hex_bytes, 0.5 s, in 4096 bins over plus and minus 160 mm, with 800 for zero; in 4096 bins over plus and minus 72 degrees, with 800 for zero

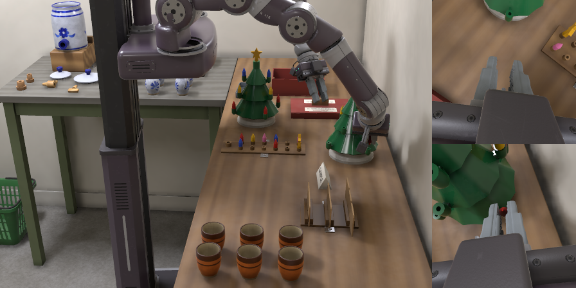R 420 711 1529, 19 74 65, 96 -1 -27, 11. L 320 689 1798, 23 77 -60, -93 0 -36, 20. Base. Camera 805, -1 42 91, 100 3 0

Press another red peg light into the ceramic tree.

7C17DA872800800800FED800800800800800800C88800800800
